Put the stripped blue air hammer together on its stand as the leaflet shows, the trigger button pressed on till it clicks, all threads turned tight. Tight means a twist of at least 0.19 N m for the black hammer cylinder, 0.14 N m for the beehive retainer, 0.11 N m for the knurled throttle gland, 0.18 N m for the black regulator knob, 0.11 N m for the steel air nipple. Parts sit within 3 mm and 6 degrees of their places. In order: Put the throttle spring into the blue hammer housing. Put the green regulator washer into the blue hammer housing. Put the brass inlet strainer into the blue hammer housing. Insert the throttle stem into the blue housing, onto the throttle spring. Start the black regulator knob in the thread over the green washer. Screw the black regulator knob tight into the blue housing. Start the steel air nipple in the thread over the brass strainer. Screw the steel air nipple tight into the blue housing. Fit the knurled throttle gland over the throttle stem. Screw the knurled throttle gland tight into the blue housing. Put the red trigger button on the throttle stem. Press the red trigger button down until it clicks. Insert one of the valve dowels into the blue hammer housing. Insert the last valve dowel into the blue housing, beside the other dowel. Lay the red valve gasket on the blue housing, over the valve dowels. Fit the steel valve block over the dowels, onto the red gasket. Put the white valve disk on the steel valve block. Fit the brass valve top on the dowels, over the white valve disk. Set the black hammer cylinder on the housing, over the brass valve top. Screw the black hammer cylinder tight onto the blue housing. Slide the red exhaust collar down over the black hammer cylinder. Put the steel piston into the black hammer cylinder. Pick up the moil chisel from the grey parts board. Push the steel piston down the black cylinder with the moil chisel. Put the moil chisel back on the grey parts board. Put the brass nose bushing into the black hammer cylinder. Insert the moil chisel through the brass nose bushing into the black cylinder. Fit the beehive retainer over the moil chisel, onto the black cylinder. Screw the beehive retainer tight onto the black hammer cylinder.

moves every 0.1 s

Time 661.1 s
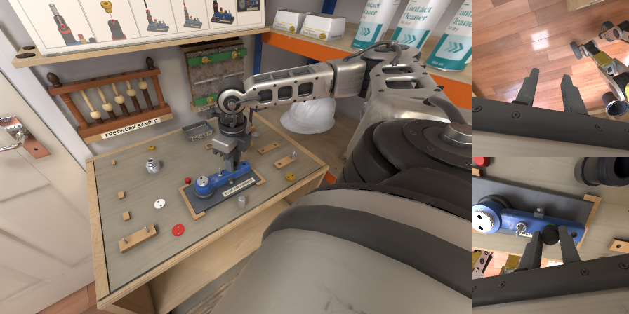C543 R496597344501600500562500579026e567529340 L397559216500600500600500506035e401520146 E451544

R499501501500558500500
R500501501500558500500
R500501501500558500500
R500501501500558500500
R500501501500558500500e500498500 Le501500500
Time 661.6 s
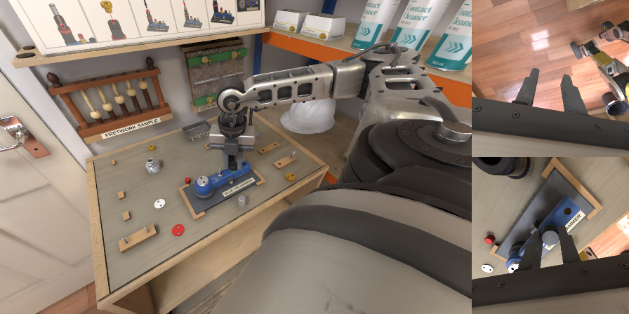C543 R496597344500600500598500482026e567530340 L397559216500600500600500506035e401520146 E451544

R500501501500558500500
R500501501500558500500
R500501501500558500500
R500501501500545500500
R500501501500522500500
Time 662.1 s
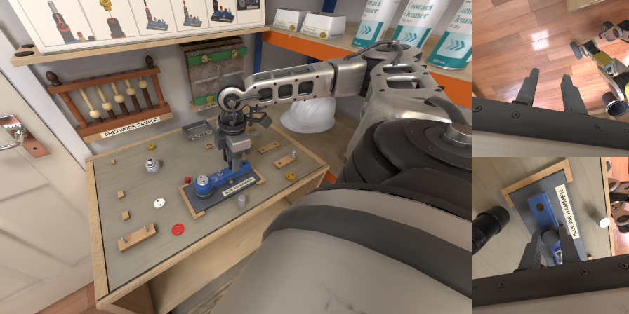C543 R496596344500600499537499407026e567529340 L397558216500600500600500507035e401519146 E451544

hold
hold
R500501501500500500510
R500501501500499500507
R500501500500499500500
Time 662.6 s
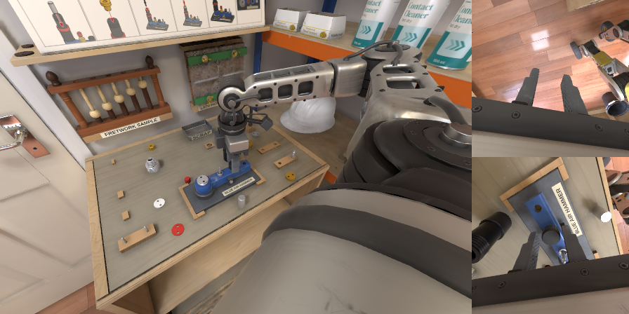C544 R496596344500600499532500405036e567529340 L397558216500600500600500506035e401519146 E451544

hold
R500500499500496500500
R500500500500476500500
R500500500500454500500
R500500500500444500500e499498501
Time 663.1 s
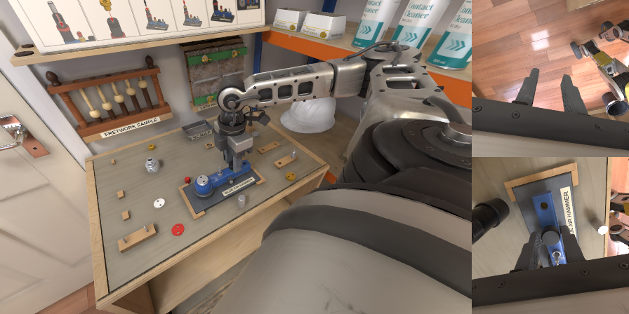C544 R496596344500600499563499422033e567529340 L397558216500600500600500506035e401519146 E451544

R500499500500442500500 Le499503500
R500499500500442500500
R500500500500442500500
R500500500500442500500
R500500500500442500500e501498500
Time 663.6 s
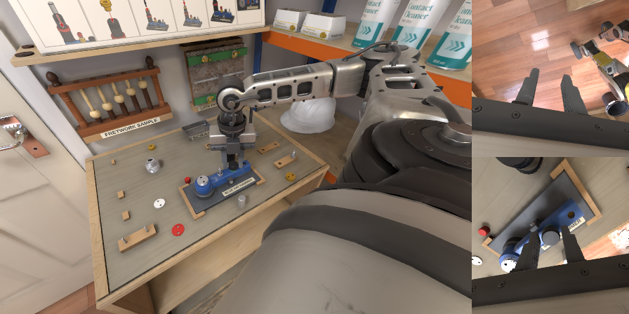C544 R496596344501600500598499520033e567529340 L397559216500600500600500506035e401520146 E451544

R500501500500442501500
R500501500500442501500
R501500500500443500500
R500499500500443500500
R500500500500442500500
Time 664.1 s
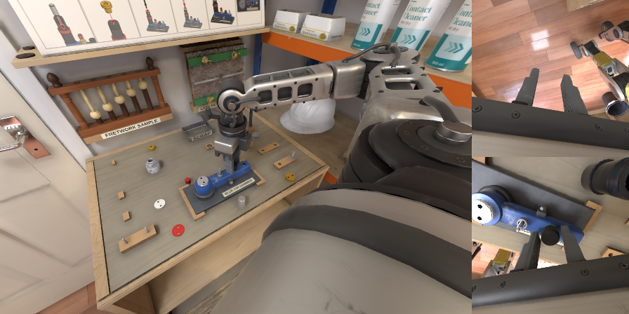C544 R496597344500600500529500596033e567530340 L397559216500600500600500506035e401520146 E451544

R500500500500442500500e500497500 Le501500500
R500500500500442500500
R500499500500442500500
R500500500500442500500
R500501500500442500500
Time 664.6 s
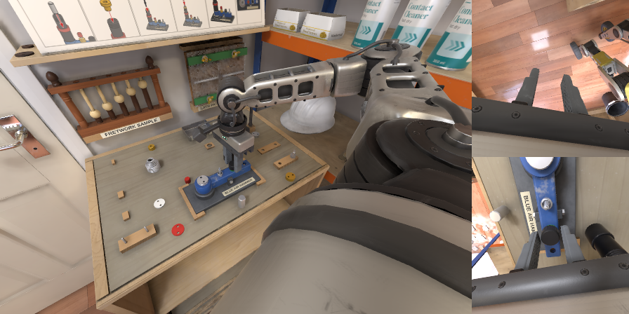C544 R496596344500600500436500577033e567529340 L397558216500600500600500507035e401519146 E451544

R500500500500442500500
R500500500500442500500
R500500500500442500500e500497500 Le500500501
R500500500500442500500
R500500500500442500500
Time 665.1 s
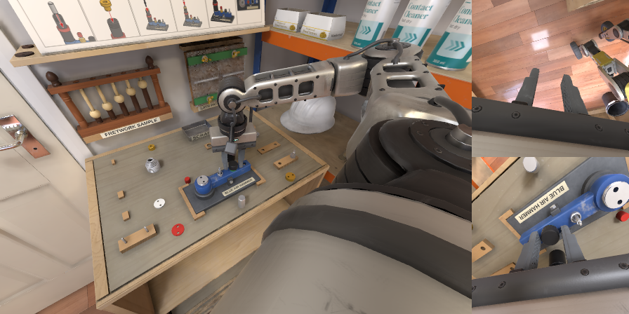C544 R496596344500600500405500468033e567528340 L397559216500600500600500506035e401519146 E451544

R500500500500443500500
R500500500500443500500
R500500500500446500500
R500500500500466500500
R500500500500488500481
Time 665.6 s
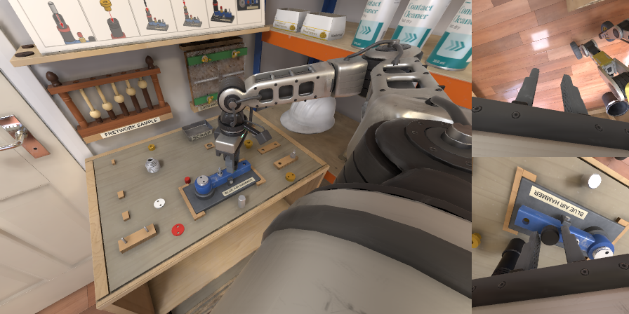C544 R496597344500600500469500405033e568529340 L397559216500600500600500506035e401519146 E451544

hold
R500500500
hold
R500500500500504500500
R500500500500524500500
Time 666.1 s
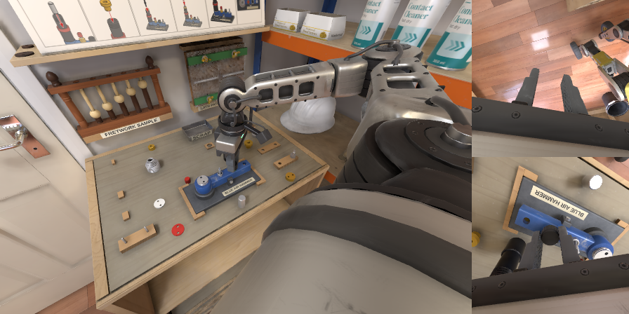C544 R496597344500600500464500407026e568529340 L397558216500600500600500506035e401519146 E451544

R500500500500546500500e499498502
R500500500500556500500
R500500500500557500500
R500500500500558500500
R500500500500558500500
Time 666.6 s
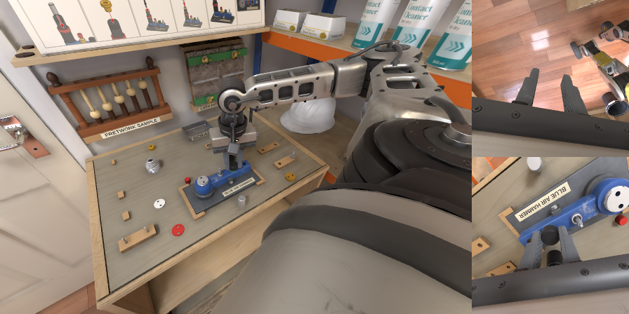C544 R496597344500600500404500473026e567529340 L397559216500600500600500506035e401519146 E451544

R500500500500558500500
R500500500500558500500
R500500500500558500500e499497500 Le500501500
R500500500500558500500
R500500500500558500500
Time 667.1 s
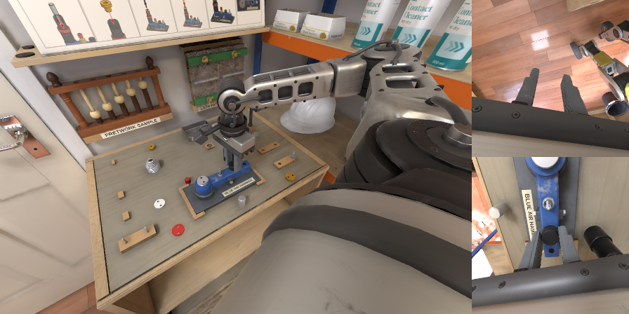C544 R496597344500600500440500580026e567529340 L397559216500600500600500506035e401520146 E451544

R500500500500558500500
R500500500500558501500
R500500500500558501500
R500500500500558500500
R500500500500558500500
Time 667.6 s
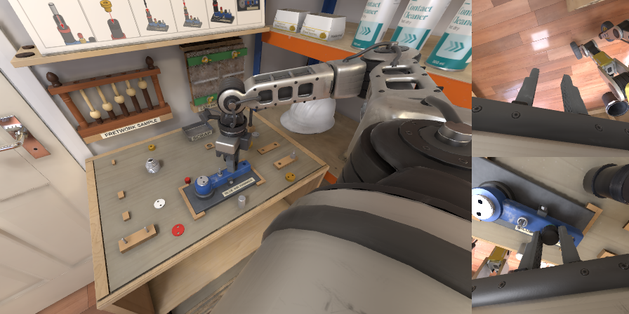C544 R496597344500600500543500590026e567529340 L397559216500600500600500506035e401520146 E451544

R500500500500558500500e499497501 Le500501500
R500500500500558500500
R500500500500558500500
R500500500500557500500
R500500500500557500500
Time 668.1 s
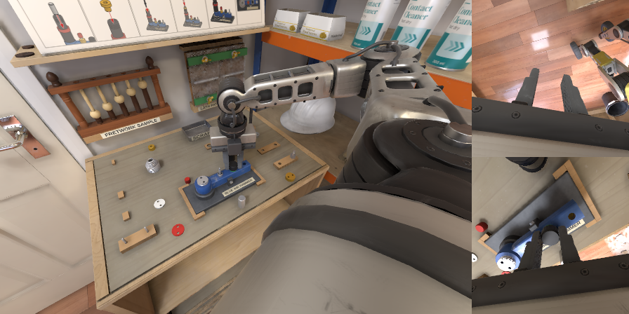C544 R496597344500600500600500505026e567529340 L397559216500600500600500506035e401520146 E451544

R500500500500558500500
R500500500500558500500
R500500500500558500500
R500500500500558500500e500498501
R500500500500554500500
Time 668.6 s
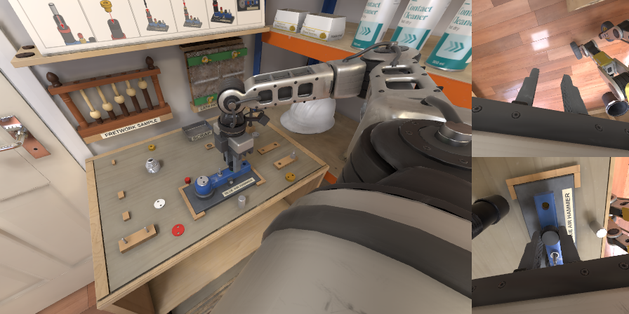C544 R496597344500600500551500414026e567530340 L397559216500600500600500506035e401520146 E451544

R500500500500534500500
R500500500500512500500
R500500500500502500500
hold
R500500500500500500510
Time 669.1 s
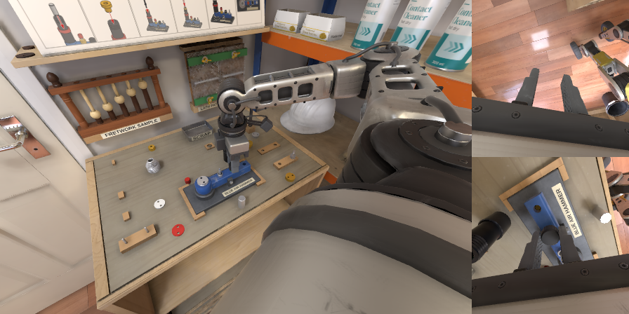C544 R496597344500600500532500405026e567529340 L397559216500600500600500506035e401520146 E451544

R500500500500500500507
hold
hold
R500500500500496500500
R500500500500476500500
R500500500500454500500
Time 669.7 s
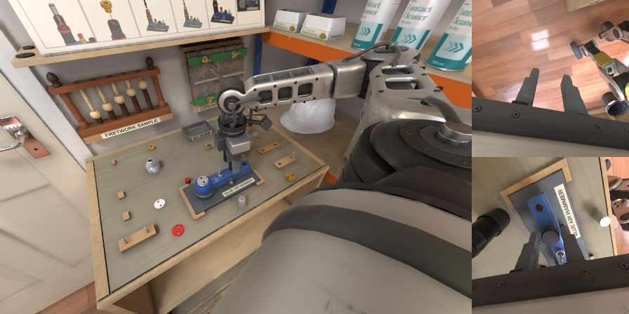C544 R496597344500600500546500411033e567529340 L397559216500600500600500506035e401520146 E451544

R500500500500444500500
R500500500500442500500
R500500500500442500500
R500500500500442500500e499497501 Le501500500
R500500500500442500500
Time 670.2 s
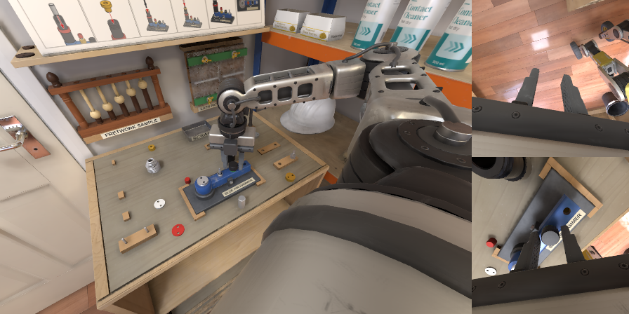C543 R496597344500600500600500499033e567529340 L397559216500600500600500507035e401519146 E451544

R500500500500442500500
R500500500500443500500
R500500500500443500500
R500500500500442500500
R500500500500442500500
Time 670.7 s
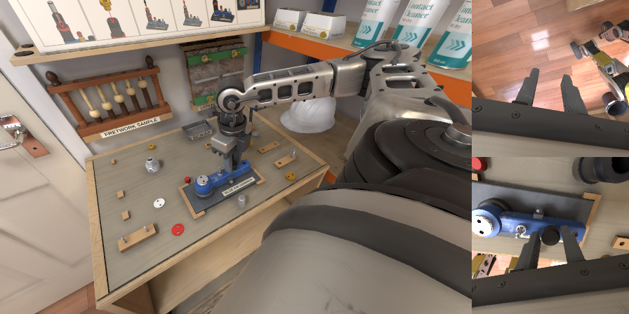C544 R496597344500600500548500588033e567529340 L397558216500600500600500507035e401519146 E451544

R500500500500442500500e500498501
R500500500500442500500
R500500500500442500500
R500501500500442500500
R500500500500442500500
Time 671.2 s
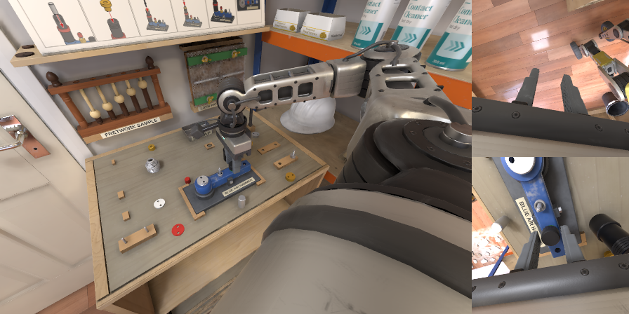C544 R496597344500600501444500583033e567529340 L397559216500600500600500506035e401519146 E451544

R500500500500443500500
R500500500500443500500e501497501
R500500500500442500500 Le499503501
R500500500500442500500
R500500500500442500500
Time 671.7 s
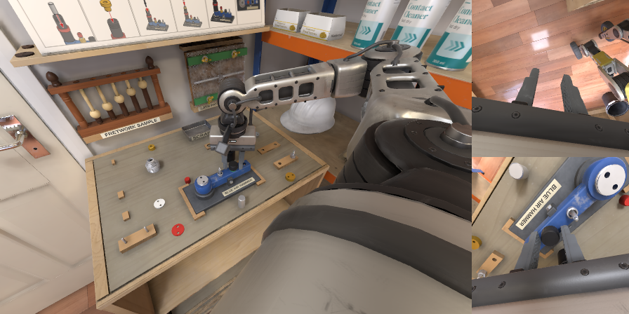C543 R496597344500600501400500500033e568529340 L397559216500600500600500506035e401520146 E451544

R500500500500442500500e499497501
R500500500500442499500
R500500500500442500500
R500500500500446500500
R500500500500467500500
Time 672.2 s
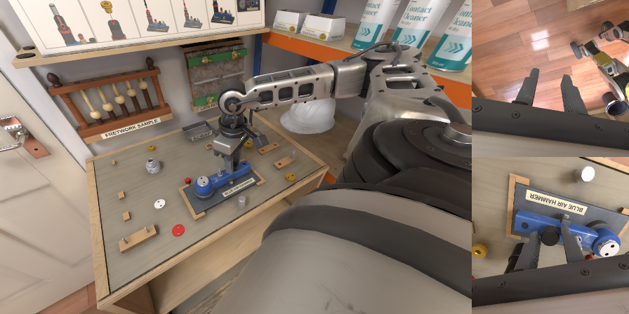C544 R496598343499600500461500408033e568529340 L397559216500600500600500506035e401520146 E451544

R500500500500488500481
hold
hold
hold
R500500500500504500500
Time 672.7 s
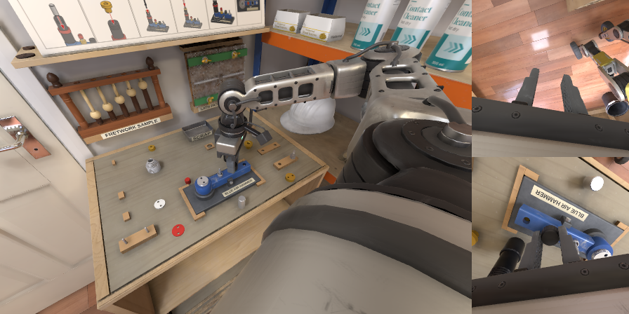C544 R496598344500600500471500404026e567529340 L397559216500600500600500506035e401520146 E451544

R500500500500524500500
R500500500500546500500
R500500500500556500500
R500500500500558500500
R500500500500558500500e499497501 Le501500500
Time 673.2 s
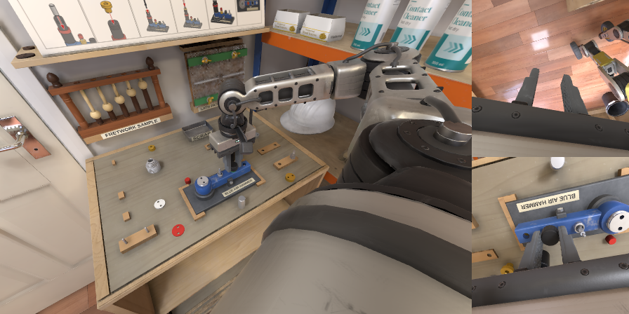C544 R496598344500600500412500453026e568530340 L397559216500600500600500506035e401520146 E451544

R500500500500558500500
R500500500500558500500
R500500500500558500500
R500500500500558500500
R500500500500558500500
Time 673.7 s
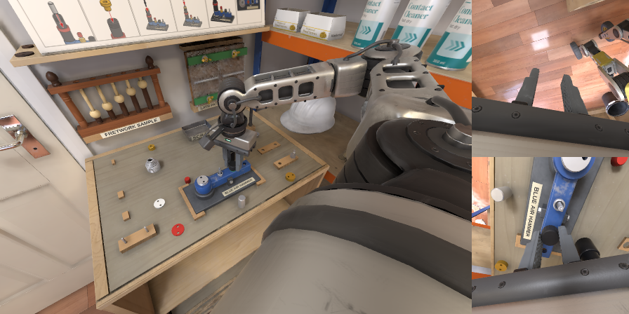C544 R496597344500600501417500556026e567529340 L397558216500600500600500507035e401519146 E451544

R500500500500558500500
R500500500500558500500
R500500500500558500500e499498501
R500500500500558500500 Le499503501
R500500500500558500500
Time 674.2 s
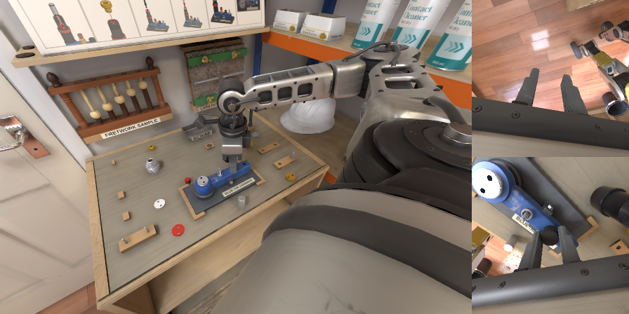C543 R496597344501600500512500599026e567529340 L397559216500600500600500506035e401520146 E451544

R500500500500558500500e500500501
R500500500500558500500
R500500500500558500500
R500500500500557500500
R500500500500558500500
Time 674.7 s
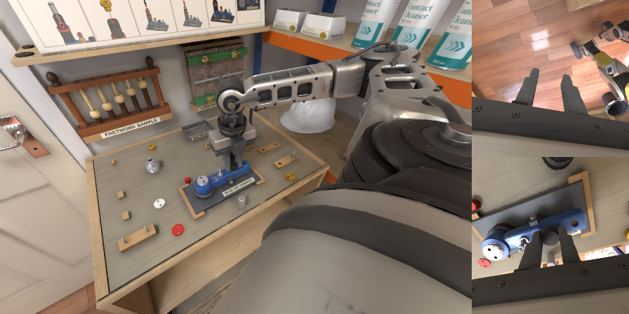C544 R496597344501600500593500536026e567529340 L397559216500600500600500506035e401520146 E451544

R500500500500558500500e500497500 Le500501500
R500500500500558500500
R500500500500558500500
R500500500500558500500
R500500500500558500500
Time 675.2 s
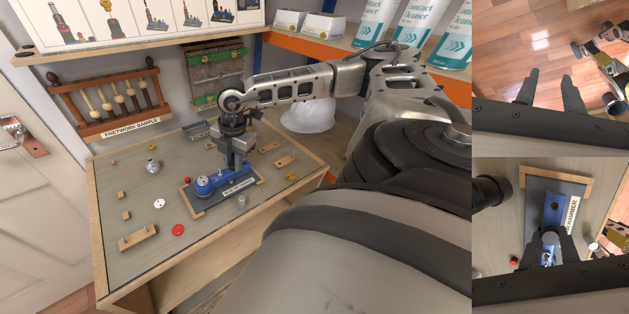C544 R496597344500600499582500443026e567529340 L397559216500600500600500506035e401520146 E451544

R500500500500554500500
R500500500500533500500
R500500500500512500500
hold
hold
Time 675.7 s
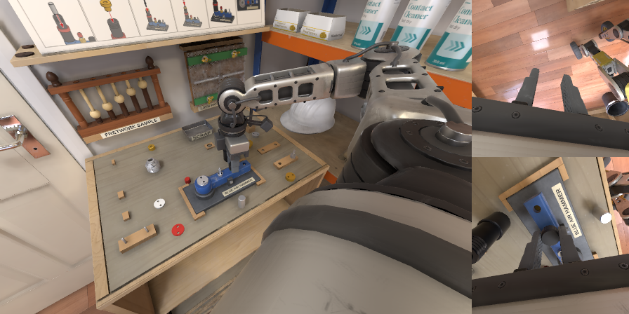C544 R496597344500600499532500405026e567529340 L397559216500600500600500506035e401520146 E451544

R500500500500500500510
R500500500500500500507
hold
hold
R500500500500496500500
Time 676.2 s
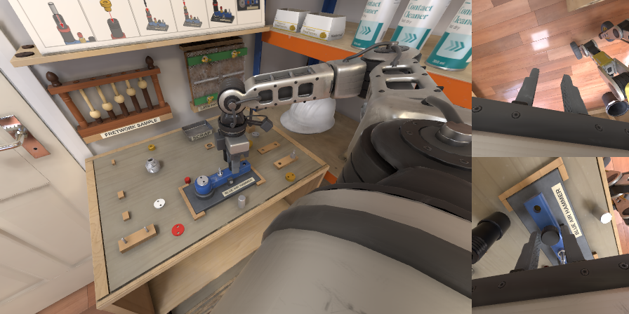C544 R496597344500600499532500405033e567529340 L397559216500600500600500506035e401520146 E451544

R500500500500476500500
R500500500500455500500
R500500500500445500500e499498501
R500500500501443500500
R500500500501443500500
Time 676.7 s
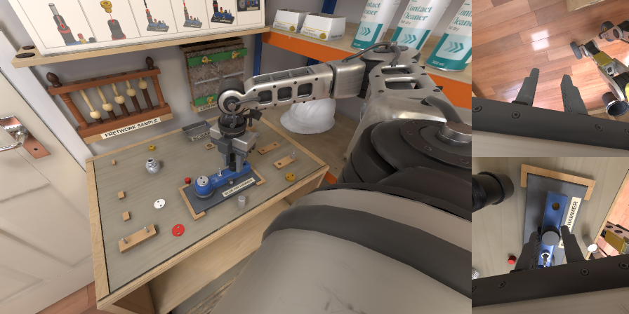C544 R496598344500600500589500455033e567529340 L397559216500600500600500506035e401520146 E451544

R500500500500443500500
R500500500500443500500
R500500500500444500500
R500500500500444500500e499497500 Le501500500
R500500500500443500500
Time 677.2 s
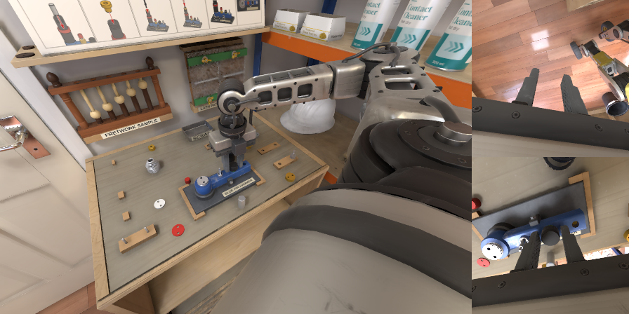C543 R496598344500600500583500556033e567529340 L397559216500600500600500507035e401520146 E451544

R500500500500443500500
R501500500500443500500
R500500500500443500500
R500500500500443500500
R500500500500443500500
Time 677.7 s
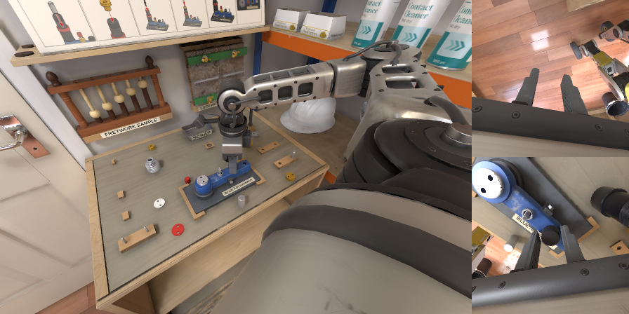C544 R496597343500600500490500599033e567529340 L397558216500600500600500507035e401520146 E451544

R500500500500444500500
R500500500500444500500e500497501
R500500500500443500500
R499500500500443500500
R500501500500443500500
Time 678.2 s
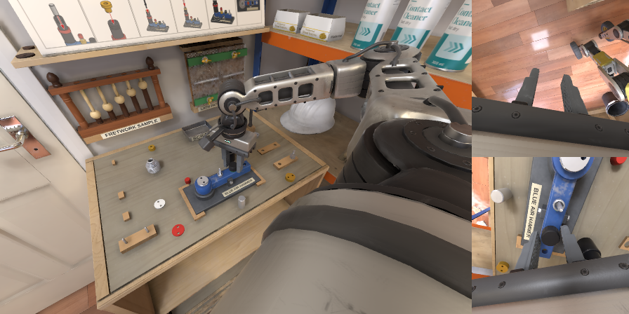C543 R496598343500600500408500539033e567529340 L397559216500600500600500506035e401520146 E451544

R500500500500443500500
R500500500500443500500
R500500500500443500500
R500500500500447500500
R500500500500467500500e499496501 Le501500500
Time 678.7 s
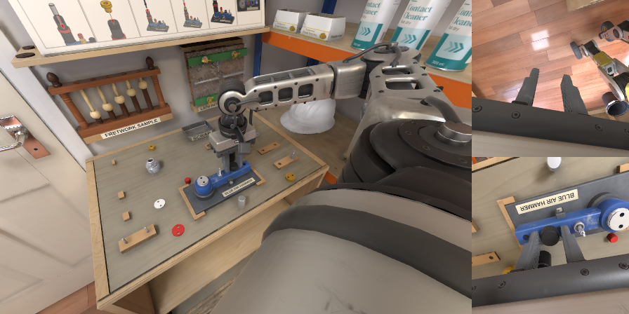C544 R496598343499600500420500440033e568530340 L397559216500600500600500506035e401520146 E451544

R500500500500489500482
hold
hold
hold
R500500499500504500500
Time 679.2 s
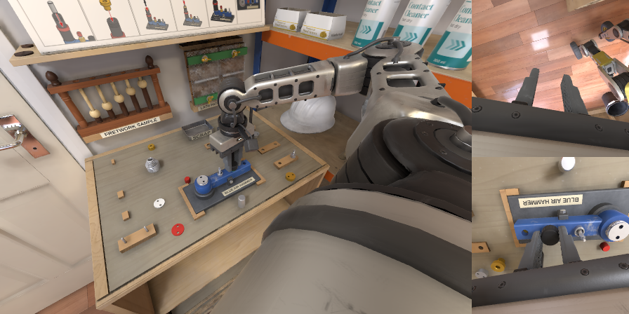C544 R496597344499600500427500432026e567528340 L397558216500600500600500507035e401519146 E451544

R500500499500523500500
R500500499499543500500
R500500499499553500500
R500500499500556500500
R500500499500556500500
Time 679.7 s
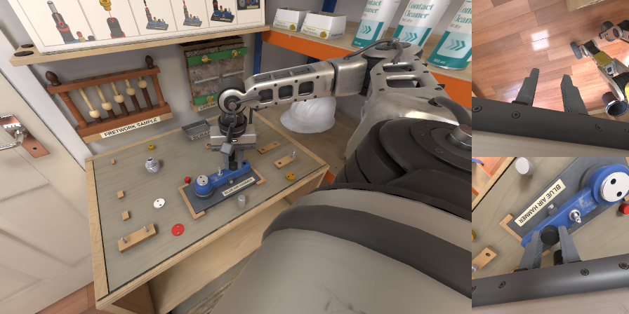C544 R496597344500600500400500500026e567528340 L397558216500600500600500506035e401519146 E451544

R500500499500556500500
R500500499500555500500
R500500499500555500500
R499500499500556500500e499498502
R499500499500556500500 Le499503500
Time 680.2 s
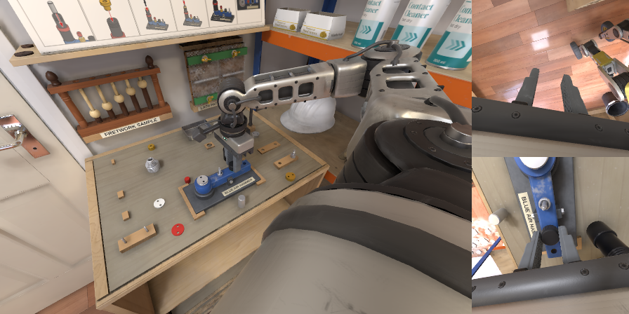C544 R496597344500600501449500586026e567529340 L397558216500600500600500506035e401519146 E451544

R499500499500555500500
R499500500500555501500
R499500500500556501500
R499500500500556500500
R499500500500555500500
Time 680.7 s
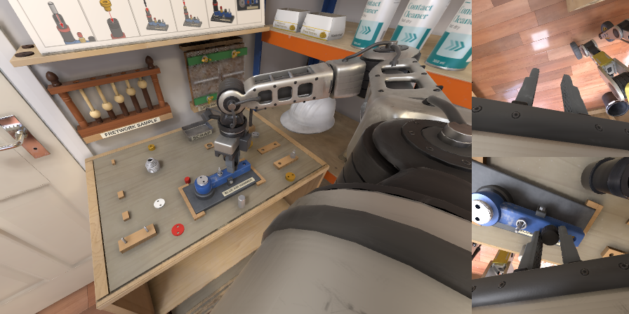C544 R496597344501600500539499592026e567529340 L397558216500600500600500506035e401520146 E451544

R499500500500555500500e500498501
R499500500500555501500
R500500500500555501500
R500500500500555500500
R500500500500554500500
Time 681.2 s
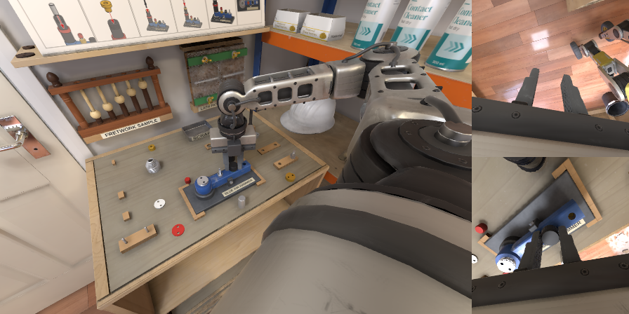C544 R496598343500600500600500504026e567530340 L397559216500600500600500506035e401520146 E451544

R500500500500548500500
R500500500500540500500
R500500500500531500500e499497500 Le501500500
R500500501500525500500
R500500500500520500500
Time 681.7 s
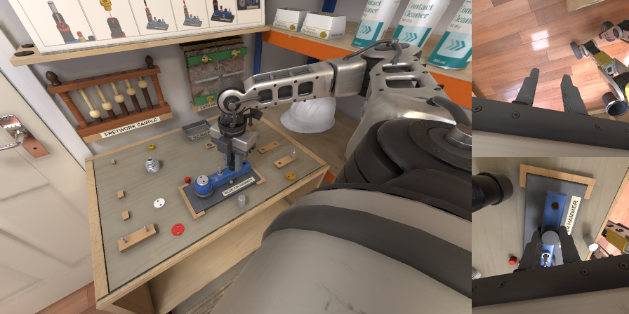C544 R496597343500600500581500441027e567528340 L397558216500600500600500507035e401519146 E451544

R500500500500516500500
R500500500500510500500
hold
hold
R500500500500508500500
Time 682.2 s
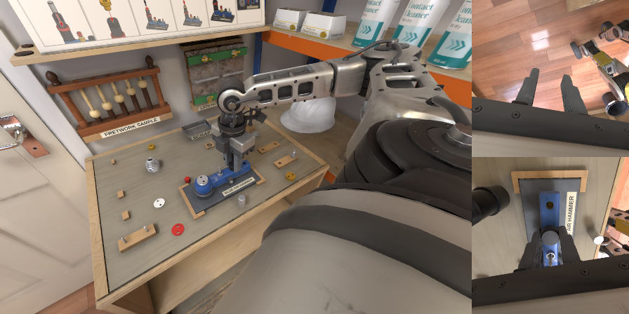C544 R496597343500600500571500430026e567528340 L397558216500600500600500506035e401519146 E451544

R500500500500514500500
R501500500500515500500
R501500500500512500500
R500500500500507500500
hold
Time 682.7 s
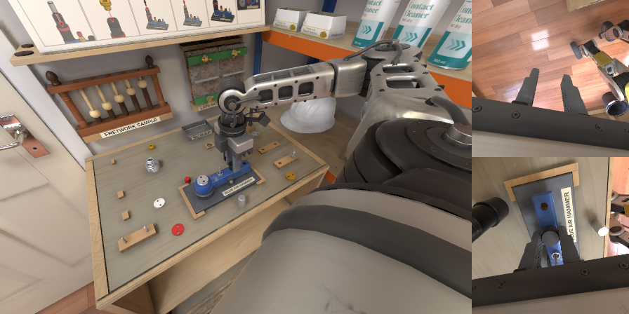C544 R496597343500600500555500417026e567529340 L397558216500600500600500506035e401519146 E451544

hold
R500500500500501500510
R500500500500501500507
hold
hold
hold
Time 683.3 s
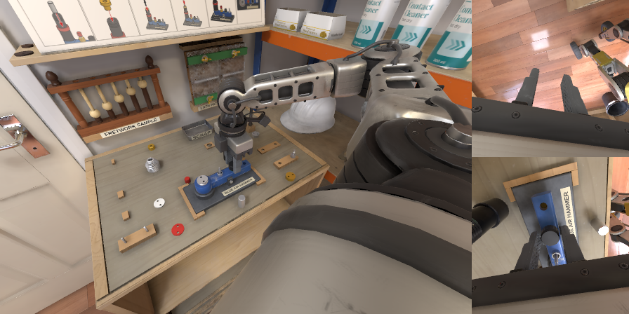C544 R496597343500600500554500416033e567529340 L397558216500600500600500506035e401519146 E451544

R500495500
R501489500500499500500
R504482502500494500500
R509479504500487500497
R517484508500476500500
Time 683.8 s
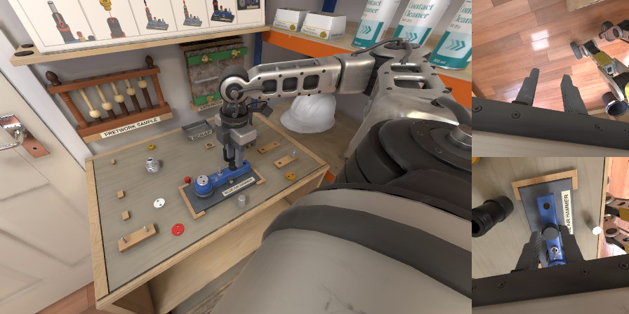C544 R498591344500600500560500420031e570528339 L397558216500600500600500506035e401519146 E451544

R523490511500466500500
R527495513500461500500
R528498514500458499500
R529500514500457499500
R529501514500457500497
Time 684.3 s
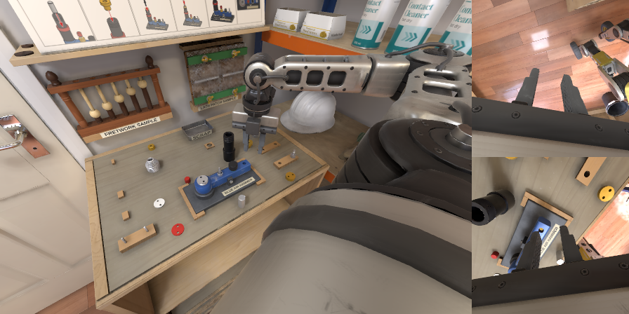C544 R512587351500600500598500482030e581528331 L397558216500600500600500506035e401519146 E451544

R529502514500457500500
R529503514500457500500
R529504514500457500500e515504484 Le500499500
R529505514500457500500
R528506514500457500500
